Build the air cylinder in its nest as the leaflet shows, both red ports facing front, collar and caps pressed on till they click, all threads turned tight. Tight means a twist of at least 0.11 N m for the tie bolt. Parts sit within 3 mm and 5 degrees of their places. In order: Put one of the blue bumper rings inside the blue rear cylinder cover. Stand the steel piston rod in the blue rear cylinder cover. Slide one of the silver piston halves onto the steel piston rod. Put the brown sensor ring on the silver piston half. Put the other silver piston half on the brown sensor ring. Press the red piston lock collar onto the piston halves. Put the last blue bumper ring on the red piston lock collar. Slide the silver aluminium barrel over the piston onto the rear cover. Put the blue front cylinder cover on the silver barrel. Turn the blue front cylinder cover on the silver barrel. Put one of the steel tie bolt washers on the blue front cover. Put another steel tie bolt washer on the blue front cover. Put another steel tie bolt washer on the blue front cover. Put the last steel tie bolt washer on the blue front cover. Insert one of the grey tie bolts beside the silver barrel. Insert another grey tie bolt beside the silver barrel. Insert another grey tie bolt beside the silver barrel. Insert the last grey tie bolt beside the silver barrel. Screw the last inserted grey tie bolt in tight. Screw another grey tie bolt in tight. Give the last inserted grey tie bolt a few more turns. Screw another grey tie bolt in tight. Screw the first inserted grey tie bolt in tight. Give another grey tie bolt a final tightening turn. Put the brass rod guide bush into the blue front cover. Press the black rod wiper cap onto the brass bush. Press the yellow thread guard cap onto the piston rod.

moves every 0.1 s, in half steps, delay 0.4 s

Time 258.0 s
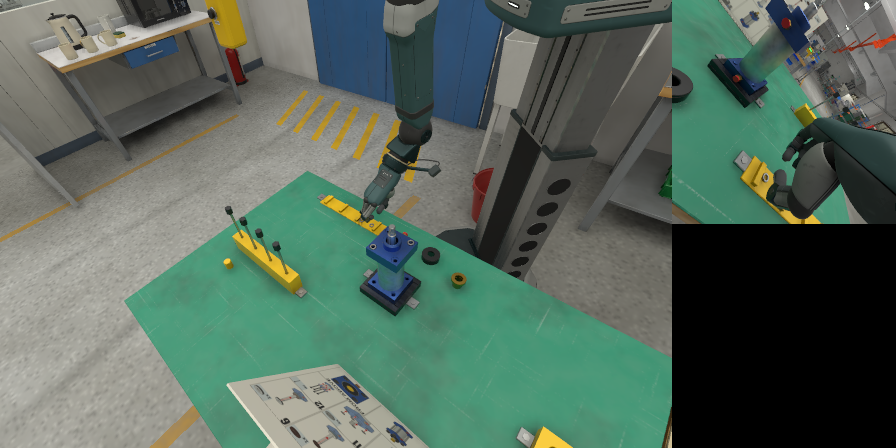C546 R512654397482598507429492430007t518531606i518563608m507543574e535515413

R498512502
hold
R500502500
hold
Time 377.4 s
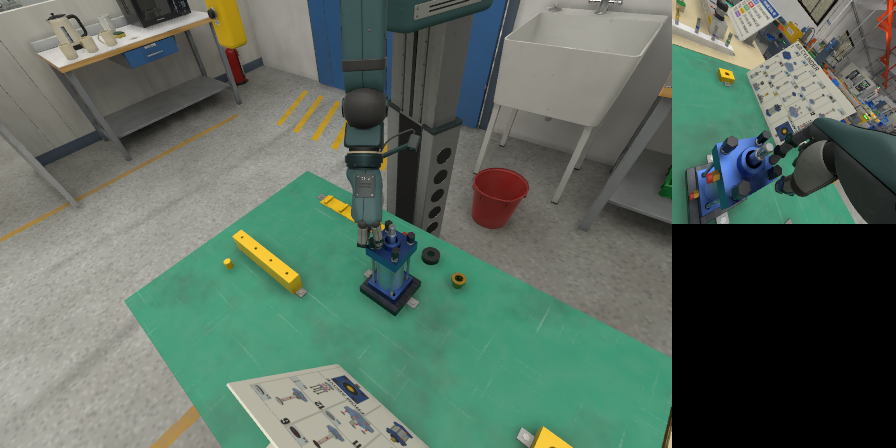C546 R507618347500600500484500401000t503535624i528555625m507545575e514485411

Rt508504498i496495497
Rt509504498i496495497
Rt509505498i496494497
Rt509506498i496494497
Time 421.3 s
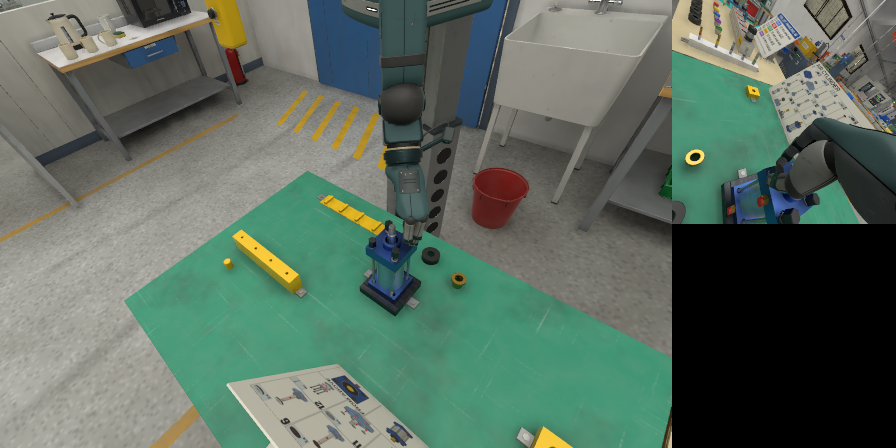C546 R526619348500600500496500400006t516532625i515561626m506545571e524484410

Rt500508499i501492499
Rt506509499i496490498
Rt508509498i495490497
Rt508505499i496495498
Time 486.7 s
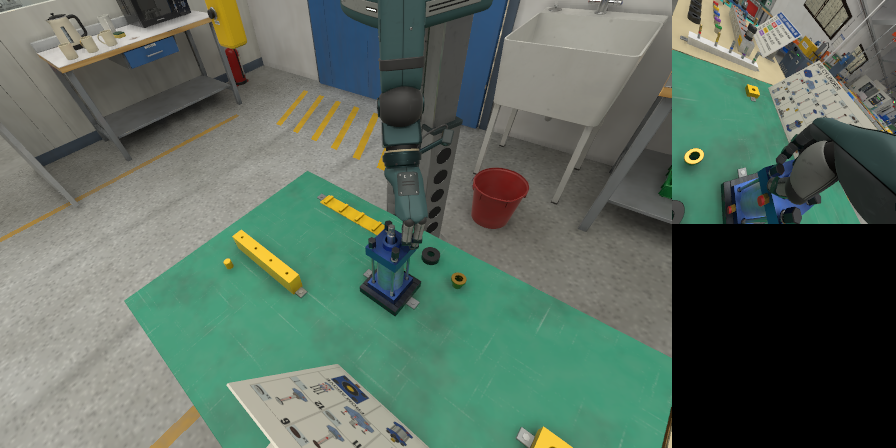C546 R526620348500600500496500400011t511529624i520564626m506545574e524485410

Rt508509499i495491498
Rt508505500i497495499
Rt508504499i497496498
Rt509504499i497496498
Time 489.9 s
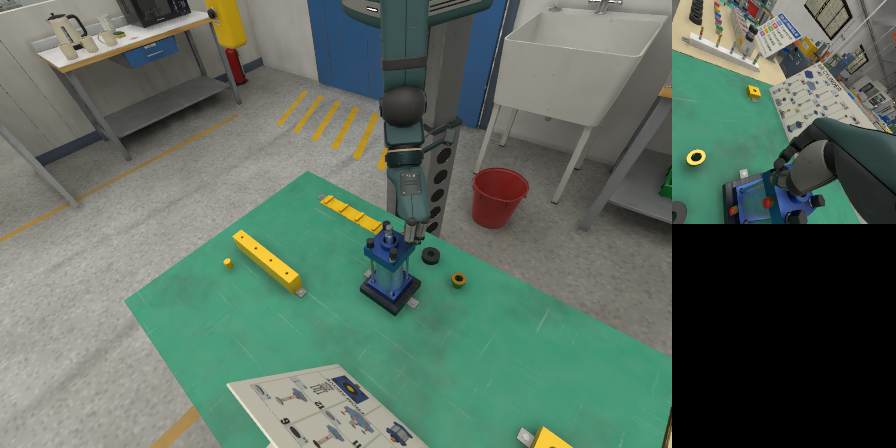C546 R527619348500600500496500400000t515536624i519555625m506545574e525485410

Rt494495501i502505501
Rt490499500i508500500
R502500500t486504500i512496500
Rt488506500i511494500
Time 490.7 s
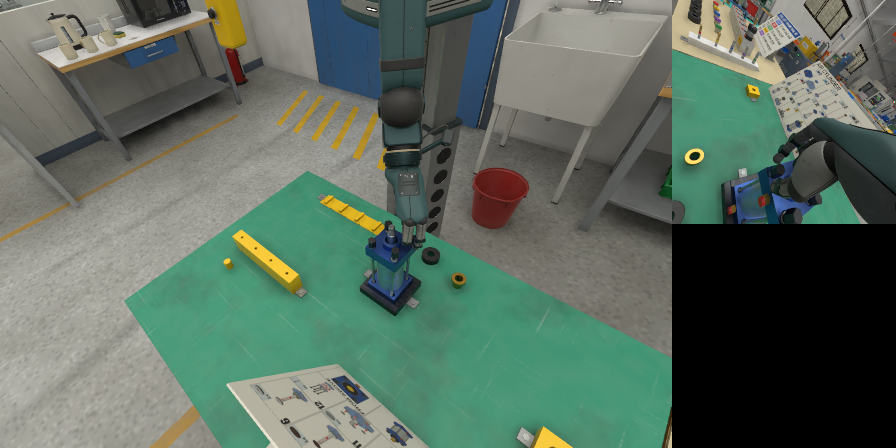C546 R526620348500600500496500400008t506531624i525562626m506545574e524485410

Rt508505500
Rt508504499i497496498
Rt509505499i497496498
Rt509505498i496496498
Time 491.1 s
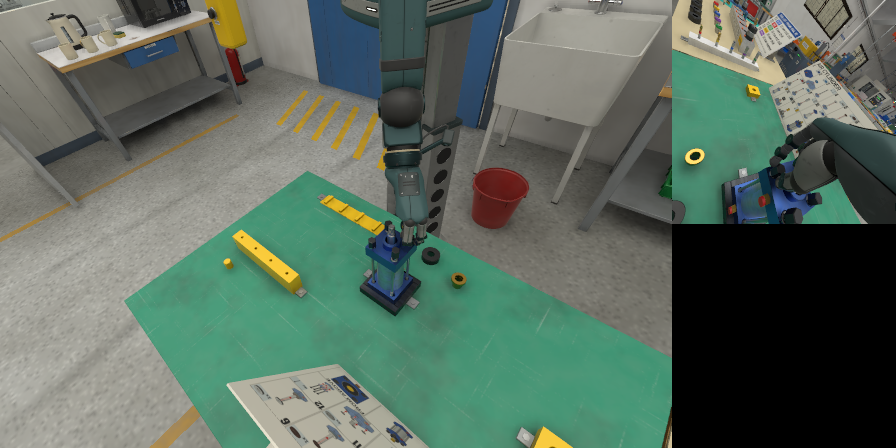C546 R526620348500600500496500400000t504538624i526554625m506545574e524485410

Rt507506498i495496498
R496498500t507506497i495496498
Rt507507497i496495498
hold
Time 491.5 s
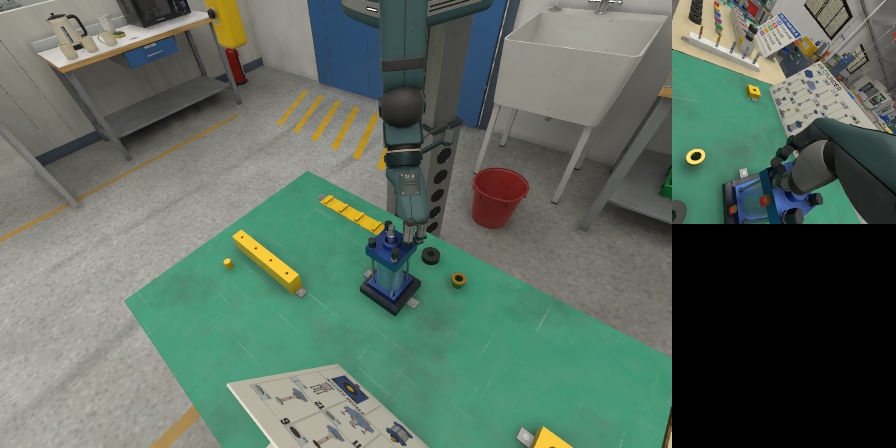C546 R526620348500600500496500400000t509536625i523555625m506545574e525485410

Rt500495501i498505501
Rt498491501i498509501
Rt498490501i498511501
Rt496494500i501506500
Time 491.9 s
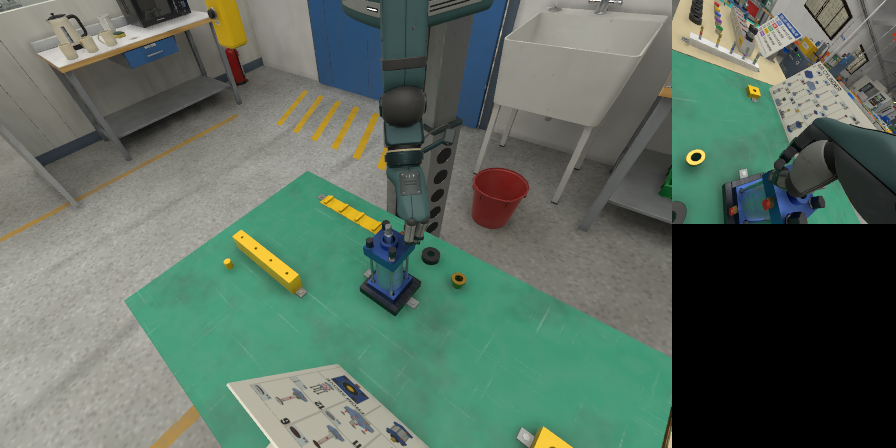C546 R527619348500600500496500400000t518538623i517554624m506545574e525485410

Rt492498500i506502500
R502500500t488503500i511498500
Rt487506500i512494500
Rt492507500i507493500
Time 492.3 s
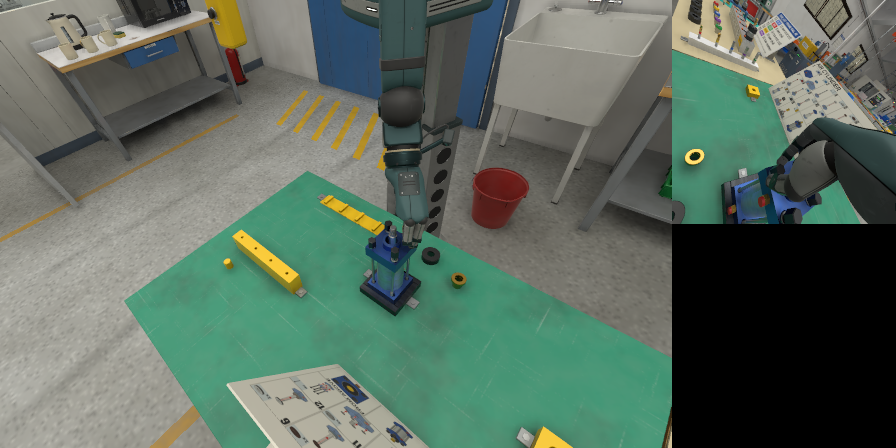C546 R526620348500600500496500400009t517530624i515563625m506545574e524485410

Rt499508500i501492500
Rt506510499i496491498
Rt508510499i495490498
Rt508505500i496495499
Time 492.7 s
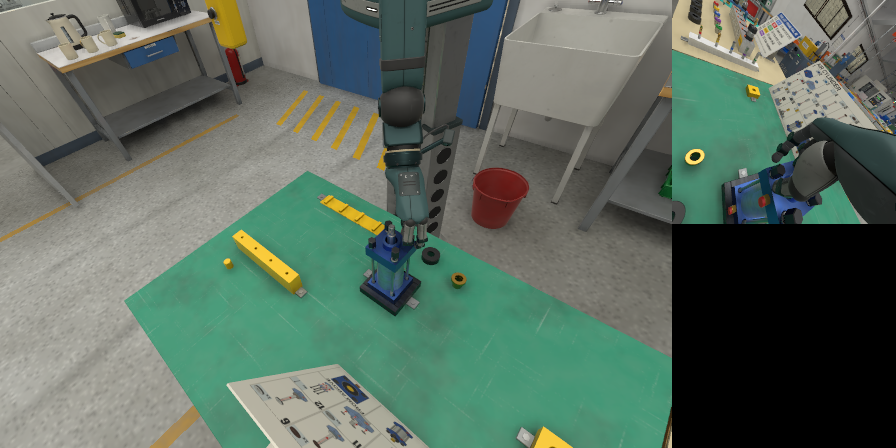C546 R526620348500600500496500400006t504532624i528560626m506545574e524485410

R500500500i497496499
Rt508504499i496497498
Rt508505498
Rt508506497i496497497
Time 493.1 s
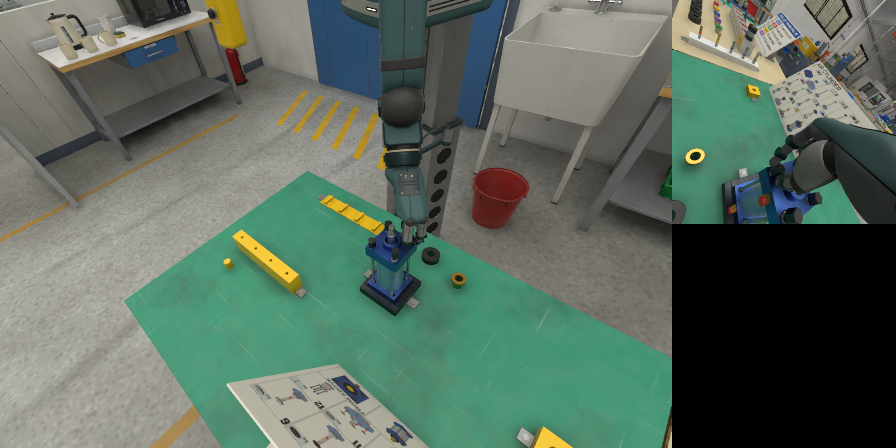C546 R526620348500600500496500400000t505538624i526553625m506545574e524485410

Rt507506497i495496498
R496500500t507506497i495496498
Rt506506498
Rt503505498
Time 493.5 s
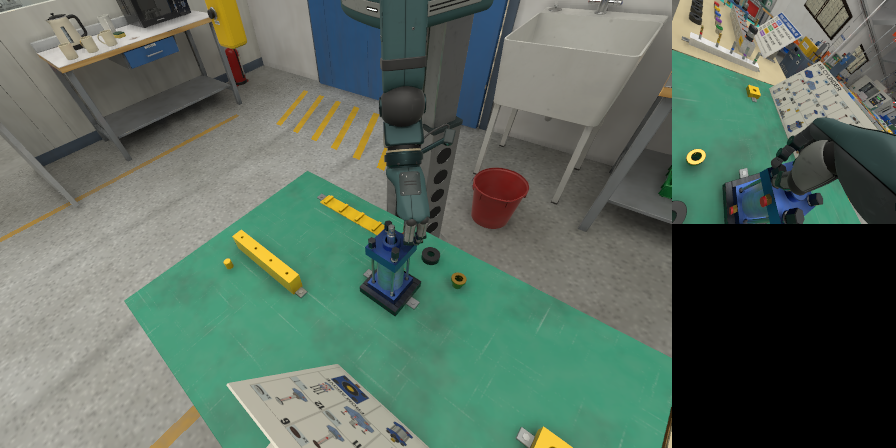C546 R527620348500600500496500400000t510536625i522554625m506545574e525485410

Rt499493501i498508502
Rt498490501i498512502
Rt497490501
Rt493495500i503505500
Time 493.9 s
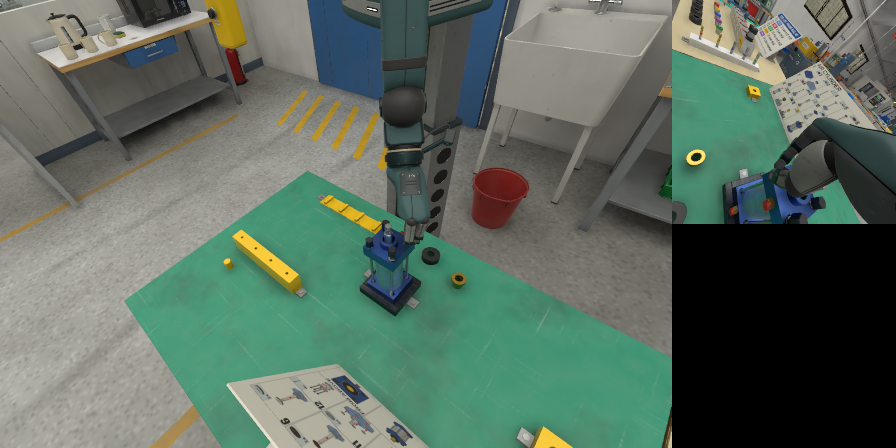C546 R527620348500600500496500400000t518538623i517553624m506545574e525485410

Rt489500500i509499500
Rt487505500i513495500
Rt490507500i510493500
R500500500t497508500i504493499
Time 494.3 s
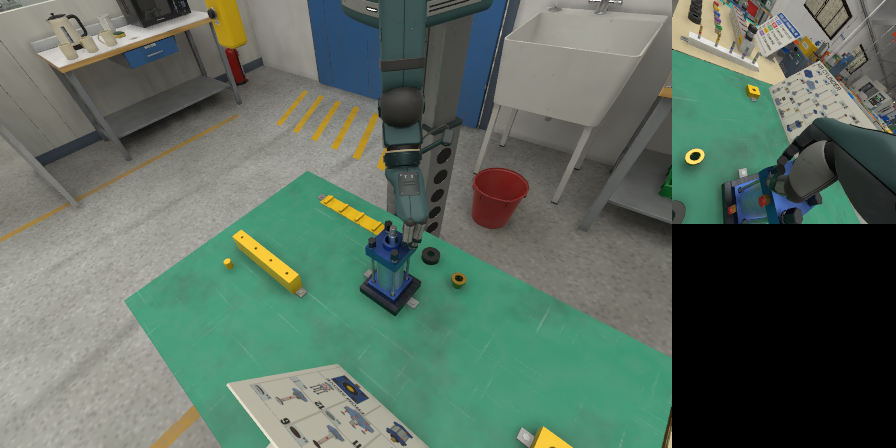C546 R526620348500600500496500400010t516529624i515564626m506545574e524485410

Rt503509500i497491499
Rt507510499i494490497
Rt508506500i495493499
Ri497496498
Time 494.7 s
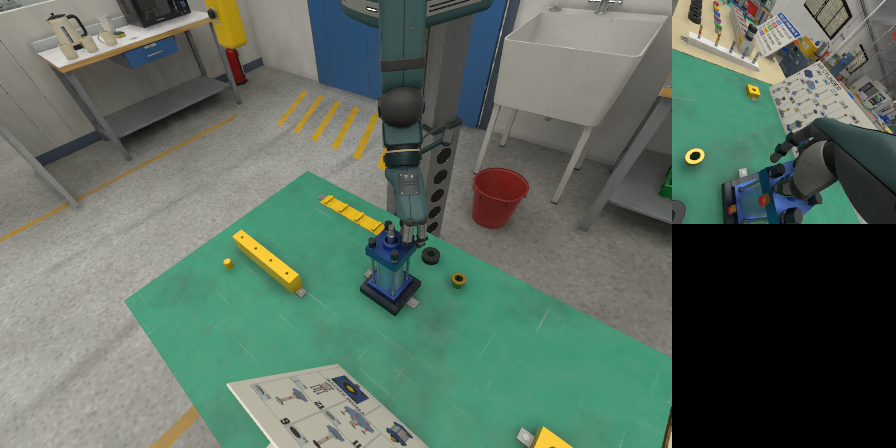C546 R526620348500600500496500400004t503533624i528559626m506545574e524485410

Rt508504499i497496498
Rt509505499i497496498
Rt508505498i496496498
Rt508506498i496496498
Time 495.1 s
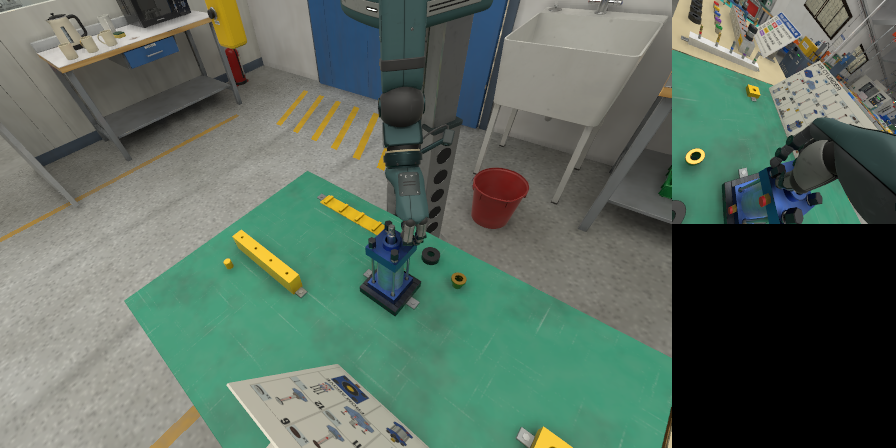C546 R526620348500600500496500400000t505538624i524554626m506545574e524485410

R496500500t507506497i495496498
Rt507507497
R494500500
Rt499495501i497506502
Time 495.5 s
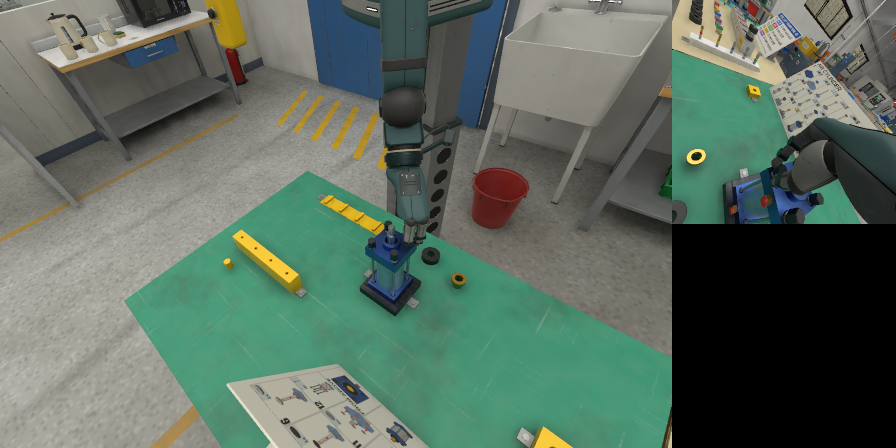C546 R527620348500600500496500400000t510536625i522555625m506545574e525485410

Rt498491501i498510501
Rt498490501i498511501
Rt495494500i502506500
R500500502t491498500i507501500
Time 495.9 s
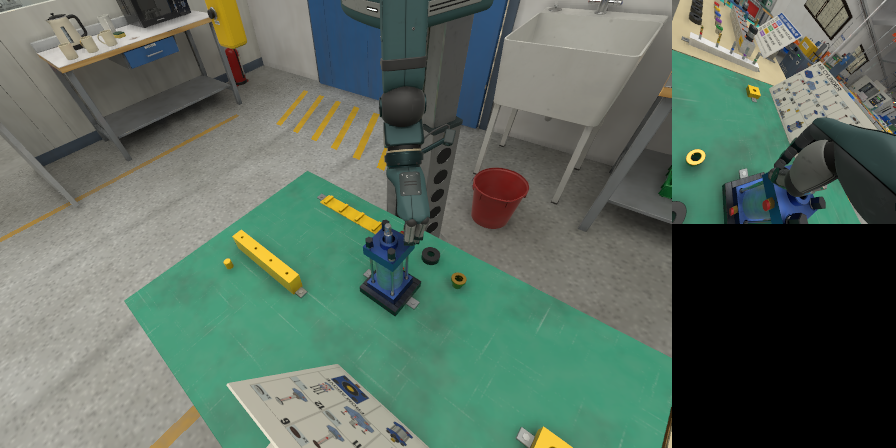C546 R527620348500600500496500400000t518539623i517553624m506545574e525485410

Rt487503500i511497500
R502500500t487506500i511494500
Rt493508500i506493500
Rt501509500i500492499
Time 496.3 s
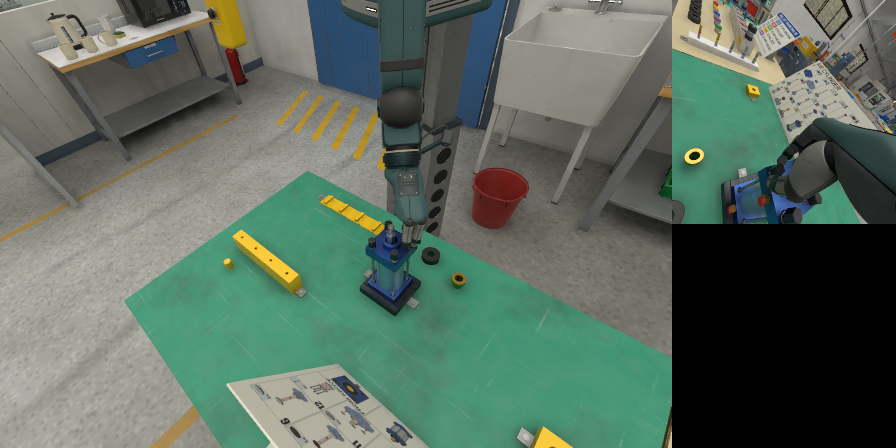C546 R526620348500600500496500400011t515529624i517564626m506545574e524485410

Rt507510499i496490498
Rt508509499i495491498
Rt508505500i497495499
Rt508504499i497497498
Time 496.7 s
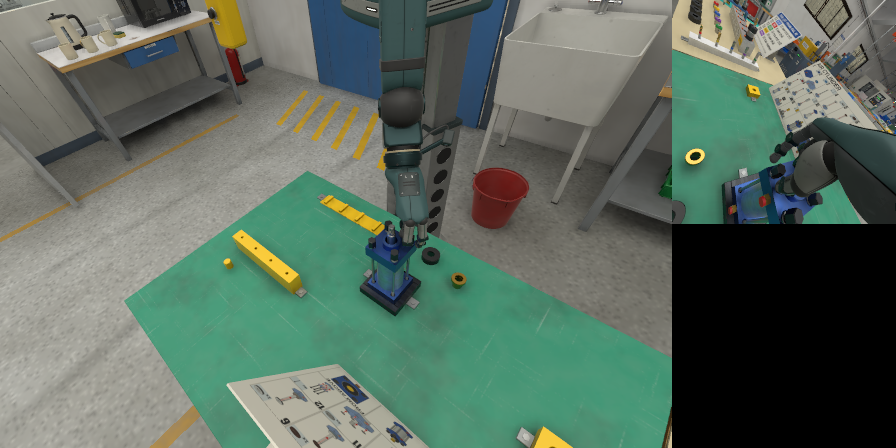C546 R526620348500600500496500400004t502533624i528559626m506545574e524485410

Rt508504499i496497498
Rt509505498i496497498
Rt507506497i495497498
Rt508506497i496496498
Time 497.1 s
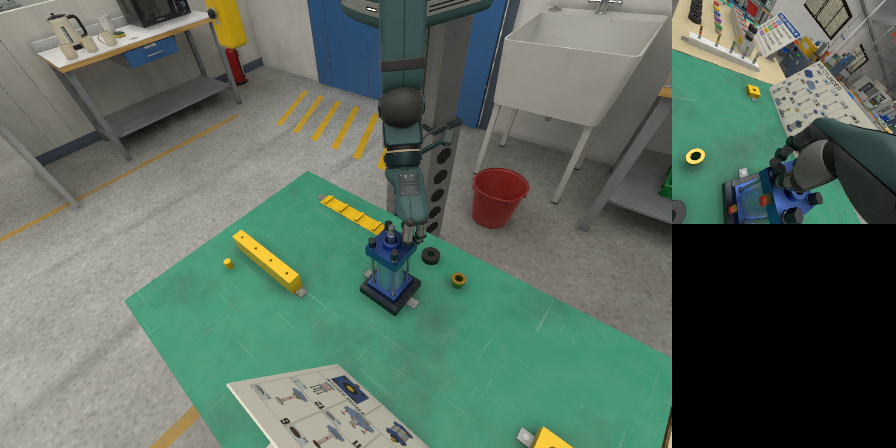C546 R526620348500600500496500400000t505538625i525553626m506545574e524485410

R494498500i496496498
Rt506506498
hold
Rt499492501i498509502
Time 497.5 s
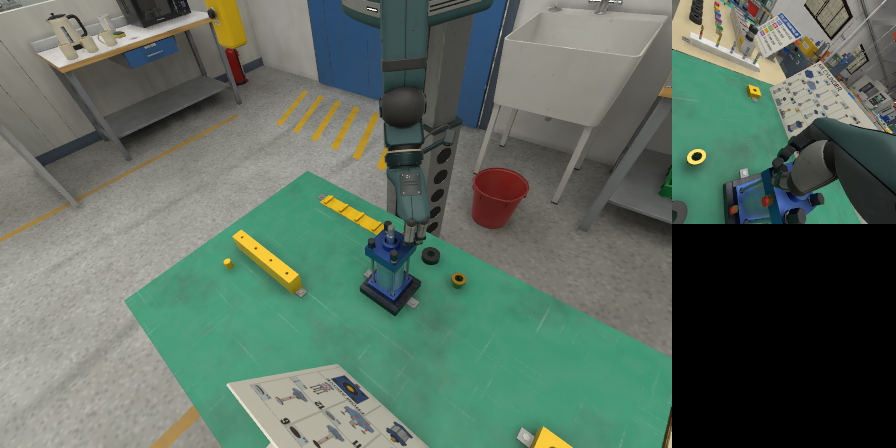C546 R527620348500600500496500400000t511536624i520555625m506545574e525485410

Rt498489501i498512502
Rt497490501i499511502
Rt492496500i505504500
R502500500t488501500i510498500
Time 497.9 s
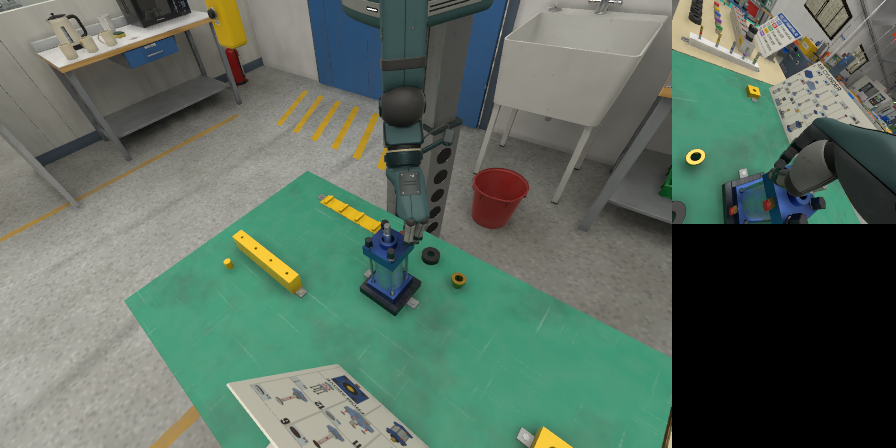C546 R526620348500600500496500400000t519539623i517553624m506545574e525485410

Rt486505500i512495500
Rt490507500i508493500
Rt498508500i502493499
Rt505510499i497491498
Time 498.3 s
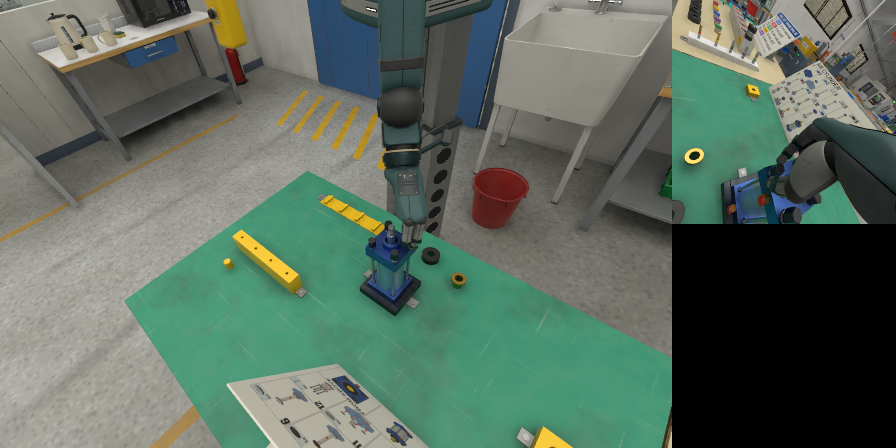C546 R526620348500600500496500400011t513529624i519564626m506545574e524485410

Rt508510499i495490497
Rt508505500i496494499
R500500500i497496499
Rt508504499i496497498
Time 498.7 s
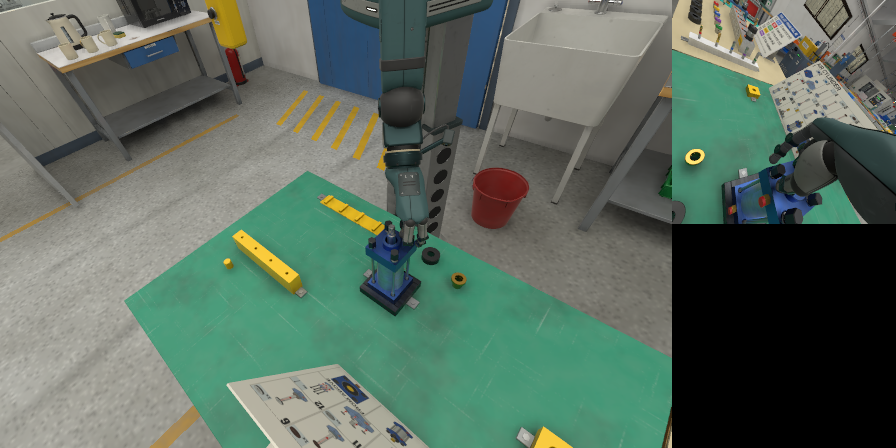C546 R526620348500600500496500400000t503536624i528557625m506545574e524485410

Rt508505498
Rt508506498i496497498
Rt507506497i496496498
R494500500t507506497i495496498
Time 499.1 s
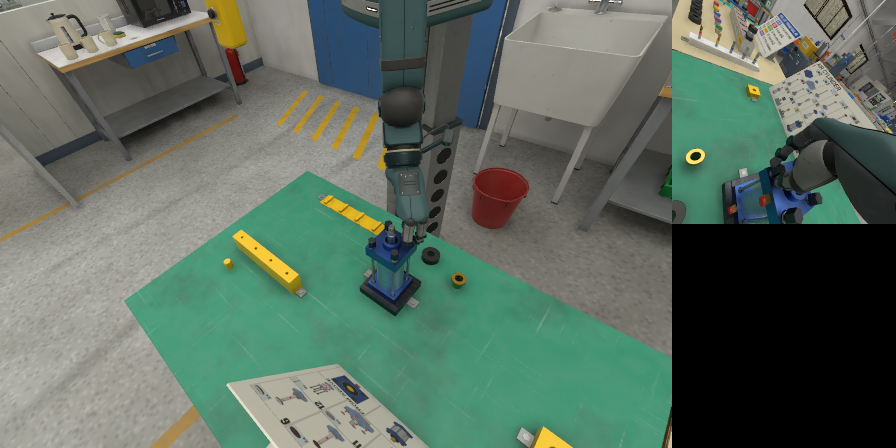C546 R526620348500600500496500400000t506537625i524554625m506545574e524485410

R494500500t507507497
Ri498496499
Rt499494501i498507502
Rt498490501i498511502
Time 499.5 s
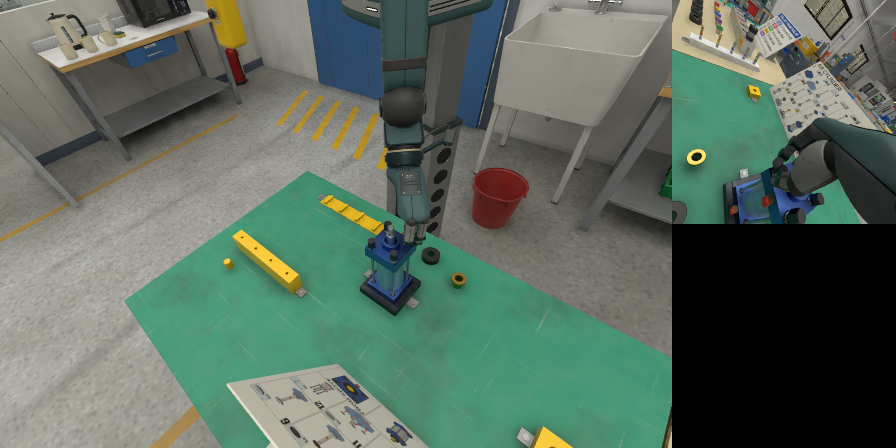C546 R527620348500600500496500400000t512536624i520555625m506545574e525485410

Rt498490502i498511502
Rt494494500i502506500
R500500500t490499500i508500500
R502500500t486504500i512496500
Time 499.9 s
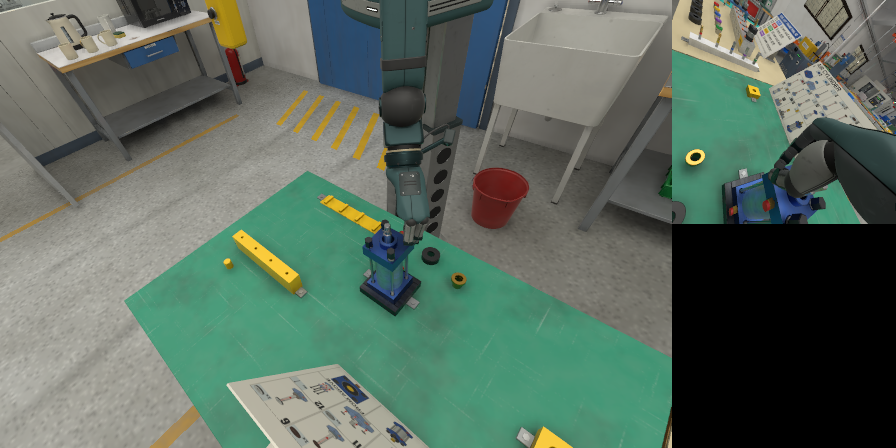C546 R526620348500600500496500400000t518537623i517556625m506545574e525485410

Rt488506500i511494500
Rt495508500i505493500
Rt503509500i499492499
Rt508510499i495490498
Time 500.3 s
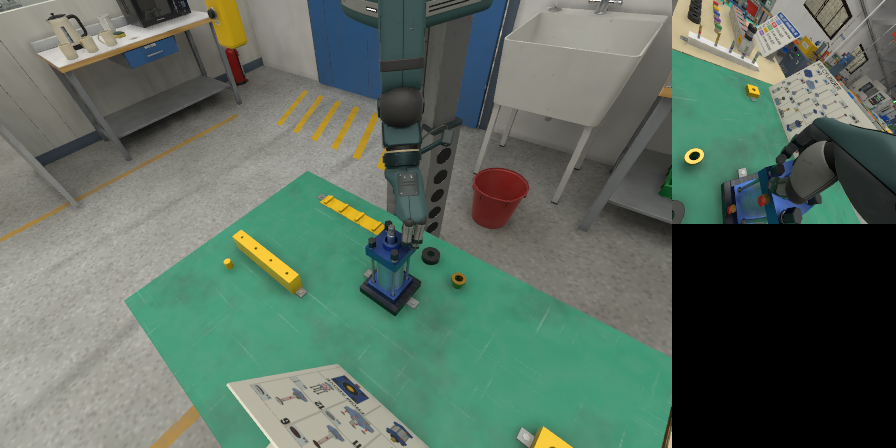C546 R526620348500600500496500400010t510529624i520563626m506545574e524485410

Rt509506500i495493498
hold
Rt508504499i497496498
R500500500i496496498
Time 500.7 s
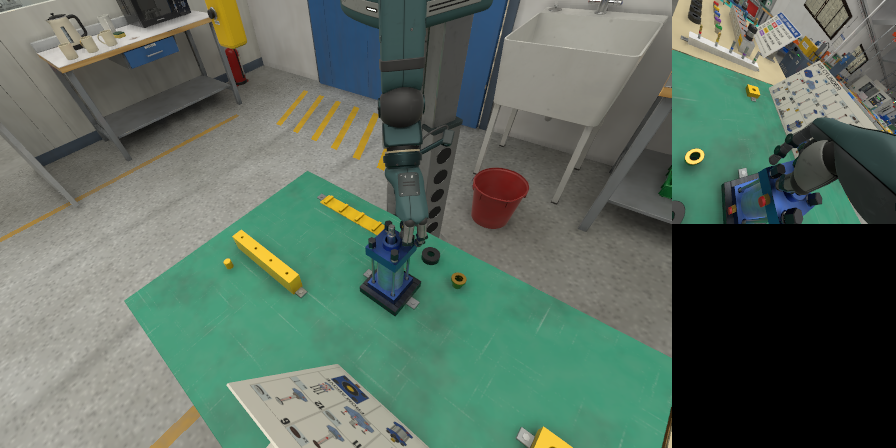C546 R526620348500600500496500400000t504537624i527555625m506545574e524485410

Rt508506498i496496498
Ri495496498
R496500500t508506497i496496498
R494500500t507507497i496495498
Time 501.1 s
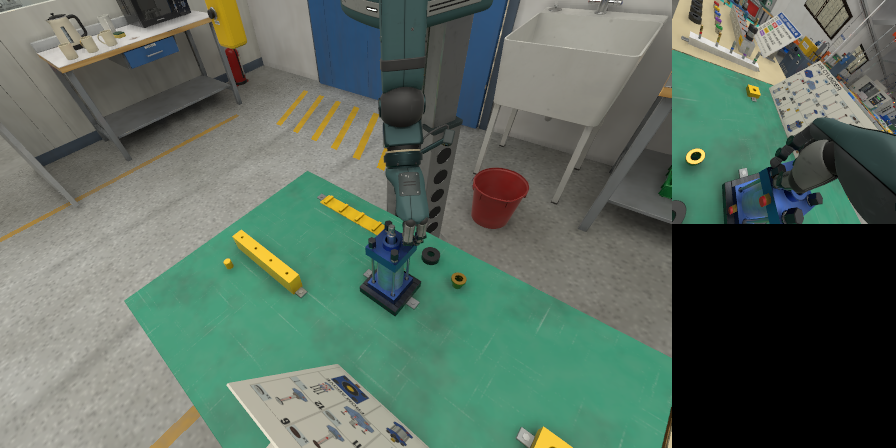C546 R526620348500600500496500400000t508536625i524554625m506545574e525485410

Rt506507497
Rt499495500i497506501
Rt498492501i498510502
Rt498490501i498511501
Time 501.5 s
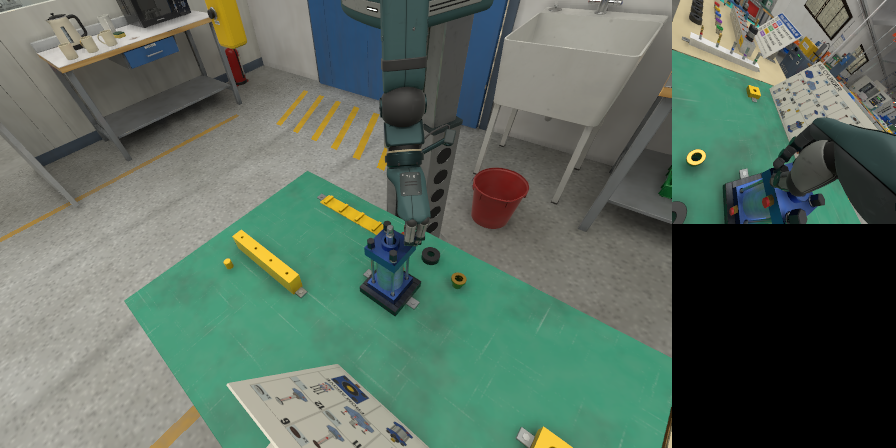C546 R527620348500600500496500400000t515536624i519555625m506545574e525485410

Rt496494500i501506500
R500500502t492498500i506502500
Rt488503500i511498500
R502500500t487506500i512494500
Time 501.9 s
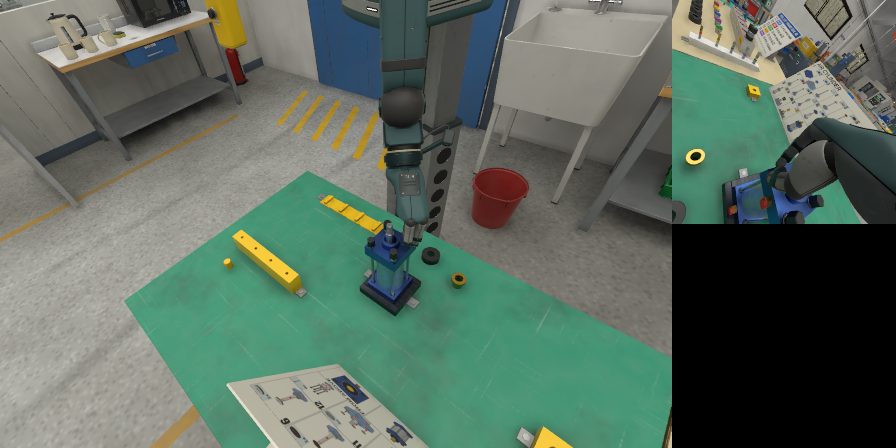C546 R526620348500600500496500400006t518532624i515561626m506545574e525485410

Rt492507500i508493500
Rt499508500i501492499
Rt506510499i496491498
Rt508510499i494490498
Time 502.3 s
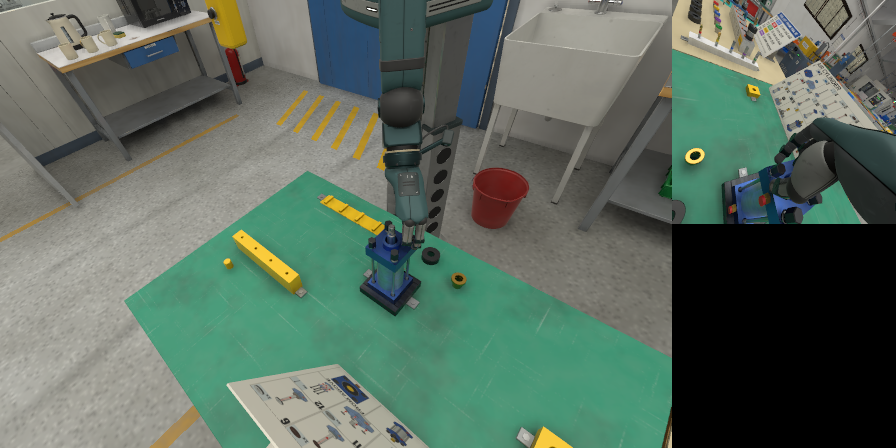C546 R526620348500600500496500400009t508530624i523563626m506545574e524485410

Rt508505500i496495499
hold
Rt508504499i497497498
Rt508505498i496497498
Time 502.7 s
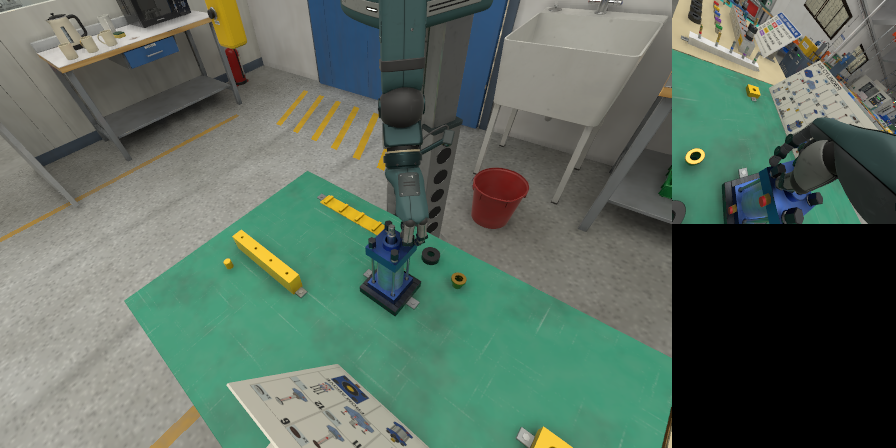C546 R526620348500600500496500400000t504538624i526553625m506545574e524485410

Rt507506497i495497497
Rt507506497i495496498
R494500500t507506497i496496498
Rt506506498
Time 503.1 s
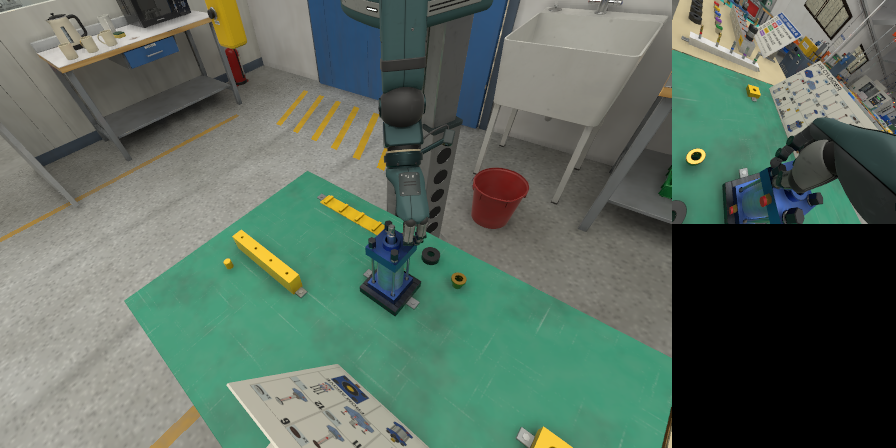C546 R526620348500600500496500400000t509536625i524554625m506545574e525485410

Rt503505498
Rt499493501i498508502
Rt499490501i498511502
Rt497490501i498511502
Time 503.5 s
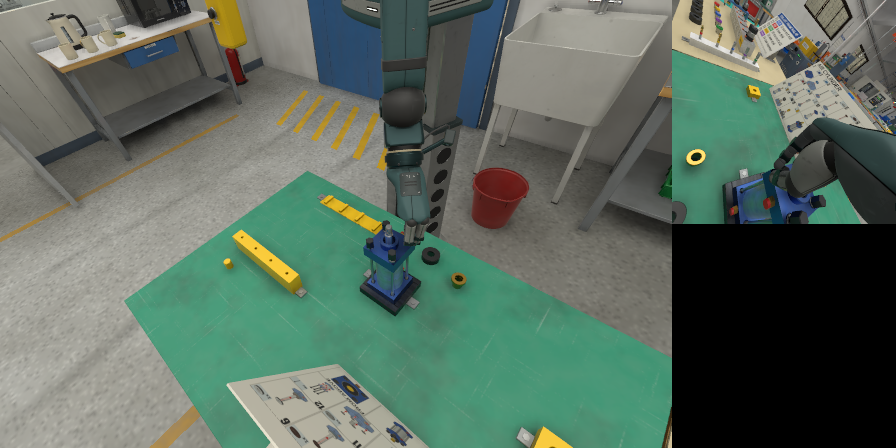C546 R527620348500600500496500400000t517538623i518554624m506545574e525485410

Rt493495500i503505500
R502500500t489500500i509500500
Rt486505500i512496500
Rt490507500i510494500
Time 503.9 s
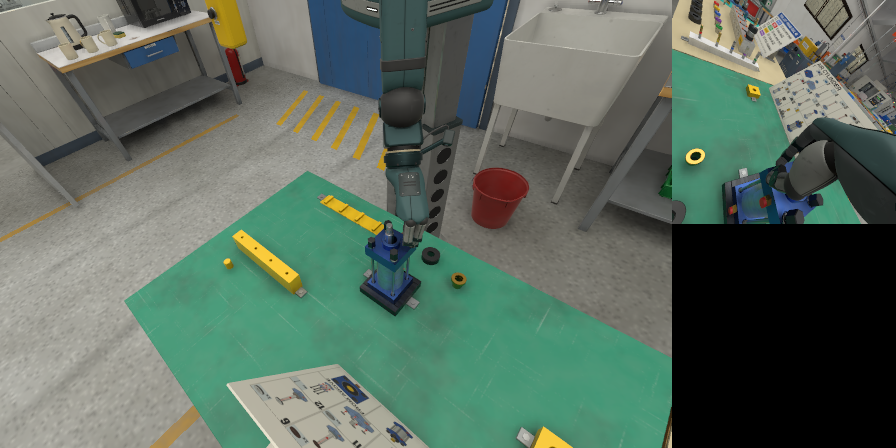C546 R526620348500600500496500400007t518532624i516562626m506545574e524485410

Rt496508500i504493499
Rt504509500i498491499
Rt507510499i494490498
Rt508506500
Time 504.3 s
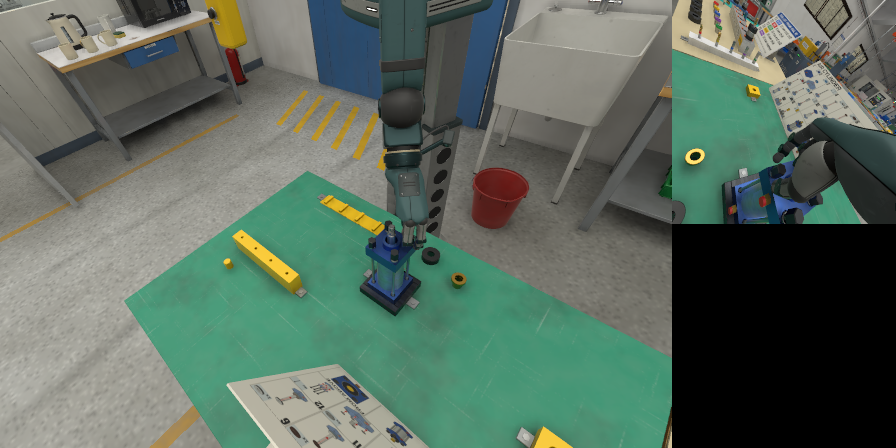C546 R526620348500600500496500400007t505531624i526562626m506545574e524486410

R500498500t508504499i497496498
Ri497496498
Rt509505499i497496498
Rt507506498i496496498
